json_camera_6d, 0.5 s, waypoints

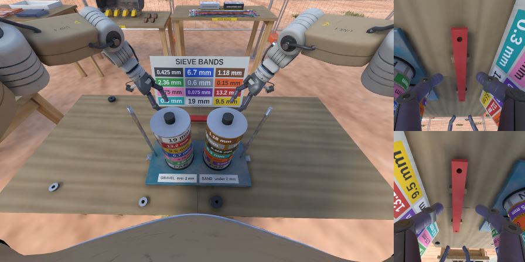R 160 -112 567, -44 53 72, -1 80 -60, 51, tips 0 -34 146, 0 34 147. L -140 -115 570, 44 54 72, 2 -80 60, 53, tips 0 35 146, 0 -34 147. Base. Camera 502, 0 -59 -80
{"right": {"position": [0.160, -0.112, 0.567], "rotation": [0.899, 0.265, 0.349, -0.005, 0.803, -0.596], "gripper": 0.051, "thumb": [0.000, -0.034, 0.146], "index": [0.000, 0.034, 0.147]}, "left": {"position": [-0.140, -0.115, 0.570], "rotation": [-0.898, 0.251, 0.362, 0.017, -0.801, 0.598], "gripper": 0.053, "thumb": [0.000, 0.035, 0.146], "index": [0.000, -0.034, 0.147]}, "base": [0.000, 0.000, 0.000]}

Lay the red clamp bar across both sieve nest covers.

{"right": {"position": [0.159, -0.085, 0.602], "rotation": [0.899, 0.263, 0.350, -0.002, 0.803, -0.596], "gripper": 0.052, "thumb": [0.000, -0.035, 0.146], "index": [0.000, 0.035, 0.147]}, "left": {"position": [-0.140, -0.089, 0.606], "rotation": [-0.898, 0.251, 0.362, 0.017, -0.802, 0.597], "gripper": 0.052, "thumb": [0.000, 0.035, 0.146], "index": [0.000, -0.034, 0.147]}, "base": [0.000, 0.000, 0.000]}
